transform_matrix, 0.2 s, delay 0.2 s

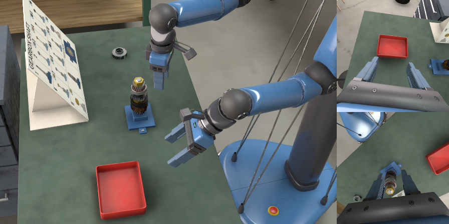R 581 61 218, 0 0 -100, 50 87 0, 44. L 614 309 188, 66 -11 -74, -17 -98 0, 74. Base. Camera 856 1054 1155, -20 -66 -72, -96 26 3
right matrix: -0.868 0.497 0.002 0.581 0.497 0.868 -0.005 0.061 -0.004 -0.003 -1.000 0.218; gripper: 0.044
left matrix: 0.730 -0.173 0.662 0.614 -0.131 -0.985 -0.113 0.309 0.671 -0.004 -0.741 0.188; gripper: 0.074
base: 0.000 0.000 0.000

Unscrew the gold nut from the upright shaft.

right matrix: -0.868 0.496 0.001 0.581 0.496 0.868 -0.004 0.061 -0.002 -0.003 -1.000 0.218
left matrix: 0.730 -0.172 0.662 0.614 -0.131 -0.985 -0.112 0.309 0.671 -0.005 -0.741 0.188
base: 0.043 -0.024 -0.051
